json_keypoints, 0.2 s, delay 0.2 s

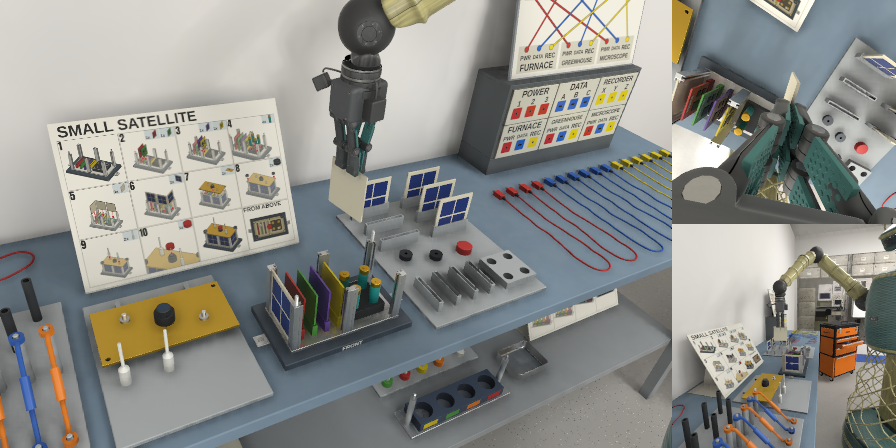R 759 -161 1053, 0 0 -100, -25 -97 0, 2. Camera 333 580 1518, 42 -70 -57, -82 -56 9
{"arm": {"points": [758.8, -161.1, 1173.2, 761.5, -150.3, 1053.2, 756.0, -171.7, 1053.2]}}

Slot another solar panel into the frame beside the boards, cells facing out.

{"arm": {"points": [758.9, -103.1, 1173.2, 755.8, -92.7, 1053.3, 762.5, -111.5, 1053.2]}}
